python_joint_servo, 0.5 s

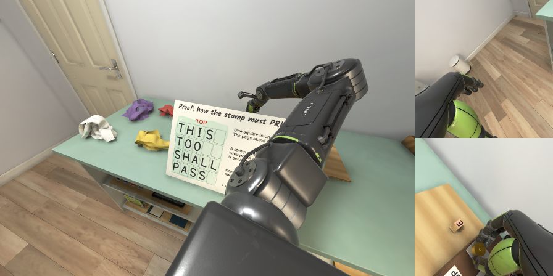R joints 38 118 -77 76 102 -30 32, 195 -802 56, 0 0 -100, 45 -89 0, 19, tips 15 29 124, 24 63 126, 6 62 126, -10 40 66, -22 39 59. L joints 90 52 -56 100 69 -97 40, 524 267 245, 0 0 -100, -100 0 0, 96, tips 15 12 123, 21 -106 124, 4 -106 125, -13 -107 122, -28 -104 102. Torso joints 328. Base. Head -60 40. Camera 62 -76 486, 38 -66 -65, -87 -50 0
right.servo_j([0.657, 2.058, -1.344, 1.333, 1.786, -0.519, 0.554])
right.gripper.move(0.019)
right.move_thumb(0.015, 0.029, 0.124)
right.move_index(0.024, 0.063, 0.126)
right.move_middle(0.006, 0.062, 0.126)
right.move_ring(-0.010, 0.040, 0.066)
right.move_little(-0.022, 0.039, 0.059)
left.servo_j([1.570, 0.904, -0.974, 1.746, 1.205, -1.691, 0.702])
left.gripper.move(0.096)
left.move_thumb(0.015, 0.012, 0.123)
left.move_index(0.021, -0.106, 0.124)
left.move_middle(0.004, -0.106, 0.125)
left.move_ring(-0.013, -0.107, 0.122)
left.move_little(-0.028, -0.104, 0.102)
torso.move(0.328)
base.move(0.000, 0.000, 0.000)
head.move(-1.052, 0.701)

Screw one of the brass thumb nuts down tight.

right.servo_j([0.335, 2.055, -1.130, 1.370, 1.525, -0.708, 1.335])
right.gripper.move(0.002)
right.move_thumb(0.017, 0.046, 0.119)
right.move_index(0.022, 0.052, 0.122)
right.move_middle(0.006, 0.053, 0.122)
right.move_ring(-0.010, 0.040, 0.063)
right.move_little(-0.021, 0.039, 0.056)
head.move(-1.050, 0.700)
